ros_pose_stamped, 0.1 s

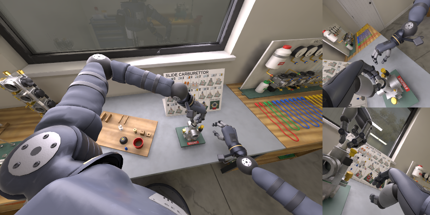R 566 -48 73, 50 51 -70, 63 34 70, 23, tips 15 28 124, 24 66 125, 6 66 126, -10 40 66, -21 39 60. L 486 67 160, -3 -3 -100, -66 75 -1, 6, tips 14 -37 124, 24 -59 125, 6 -57 125, -10 -42 59, -22 -40 53. Base. Head 32 48. Camera 117 42 628, 56 36 -74, 54 -84 0
right_pose: {position: {x: 0.5662, y: -0.0479, z: 0.0725}, orientation: {x: 0.439, y: 0.811, z: 0.372, w: 0.107}}
right_gripper: {position: 0.0230}
right_thumb: {thumb_x: 0.0147, thumb_y: 0.0278, thumb_z: 0.1241}
right_index: {index_x: 0.0237, index_y: 0.0657, index_z: 0.1251}
right_middle: {middle_x: 0.0060, middle_y: 0.0659, middle_z: 0.1257}
right_ring: {ring_x: -0.0102, ring_y: 0.0403, ring_z: 0.0661}
right_little: {little_x: -0.0212, little_y: 0.0391, little_z: 0.0595}
left_pose: {position: {x: 0.4859, y: 0.0674, z: 0.1604}, orientation: {x: 0.352, y: -0.936, z: 0.010, w: 0.017}}
left_gripper: {position: 0.0055}
left_thumb: {thumb_x: 0.0144, thumb_y: -0.0373, thumb_z: 0.1241}
left_index: {index_x: 0.0240, index_y: -0.0589, index_z: 0.1249}
left_middle: {middle_x: 0.0058, middle_y: -0.0567, middle_z: 0.1250}
left_ring: {ring_x: -0.0103, ring_y: -0.0415, ring_z: 0.0587}
left_little: {little_x: -0.0220, little_y: -0.0402, little_z: 0.0533}
base: {forward: 0.0000, left: 0.0000, turn_left: 0.000}
head: {pan: 0.566, tilt: 0.838}

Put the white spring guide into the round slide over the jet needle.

right_pose: {position: {x: 0.5661, y: -0.0478, z: 0.0726}, orientation: {x: 0.439, y: 0.811, z: 0.372, w: 0.107}}
right_thumb: {thumb_x: 0.0142, thumb_y: 0.0280, thumb_z: 0.1241}
right_index: {index_x: 0.0234, index_y: 0.0664, index_z: 0.1250}
right_middle: {middle_x: 0.0053, middle_y: 0.0663, middle_z: 0.1261}
right_ring: {ring_x: -0.0101, ring_y: 0.0403, ring_z: 0.0656}
right_little: {little_x: -0.0216, little_y: 0.0391, little_z: 0.0596}
left_pose: {position: {x: 0.4855, y: 0.0681, z: 0.1523}, orientation: {x: 0.352, y: -0.936, z: 0.013, w: 0.020}}
left_gripper: {position: 0.0000}
left_thumb: {thumb_x: 0.0142, thumb_y: -0.0425, thumb_z: 0.1224}
left_index: {index_x: 0.0236, index_y: -0.0569, index_z: 0.1248}
left_middle: {middle_x: 0.0057, middle_y: -0.0539, middle_z: 0.1237}
left_ring: {ring_x: -0.0105, ring_y: -0.0418, ring_z: 0.0592}
left_little: {little_x: -0.0217, little_y: -0.0402, little_z: 0.0532}
